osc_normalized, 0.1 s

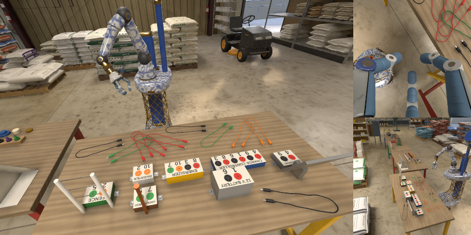R 415 -102 218, 30 50 -81, 66 -73 -20, 37, tips 0 -29 147, 22 12 147, -22 13 147. Base. Camera 1424 262 714, -80 -2 -60, 2 100 -6

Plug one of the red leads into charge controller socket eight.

[0.003, -0.017, -0.066, 0.132, 0.100, -0.186, 0.77, 0.000, 0.034, -0.021, -0.066, -0.036, -0.037, 0.064, -0.039, -0.037, 0.000, 0.000, 0.000]
